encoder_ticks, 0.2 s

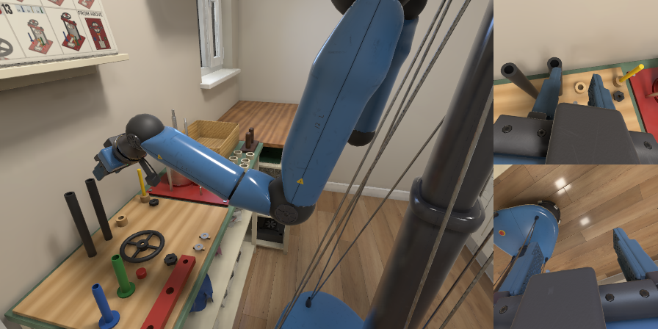R joints 46 1 113 0 -115 -46, 323 -466 142, 0 0 -100, 0 -100 0, 94. L joints 15 6 110 11 -65 -16, 617 324 236, 79 4 -62, 2 -100 -4, 38. Torso joints 803. Base. Camera 10 621 557, 46 -75 -47, -85 -53 1
2572,2063,3339,2049,742,1525,94,2223,2112,3298,2172,1312,1869,38,803,0,0,2048

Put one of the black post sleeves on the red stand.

2571,2063,3339,2049,742,1525,94,2264,2102,3274,2215,1367,1849,38,803,0,0,2048
